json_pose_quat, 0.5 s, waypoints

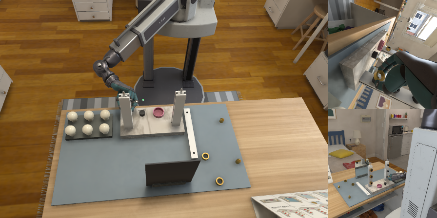R 608 -265 100, 93 8 -35, -8 100 1, 26, tips 15 25 122, 24 66 123, 7 66 123, -8 29 66, -17 31 59. Base. Camera 1198 -164 973, -56 6 -83, 4 100 5
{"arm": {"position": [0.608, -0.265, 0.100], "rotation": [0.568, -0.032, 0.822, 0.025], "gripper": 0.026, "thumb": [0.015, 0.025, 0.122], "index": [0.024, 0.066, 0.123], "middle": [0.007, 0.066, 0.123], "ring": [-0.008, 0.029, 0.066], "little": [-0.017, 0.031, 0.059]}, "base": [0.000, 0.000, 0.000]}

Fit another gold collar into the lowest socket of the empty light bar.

{"arm": {"position": [0.626, -0.265, 0.096], "rotation": [0.584, -0.033, 0.811, 0.023], "gripper": 0.010, "thumb": [0.017, 0.037, 0.119], "index": [0.023, 0.060, 0.122], "middle": [0.006, 0.059, 0.121], "ring": [-0.008, 0.030, 0.065], "little": [-0.017, 0.031, 0.058]}}
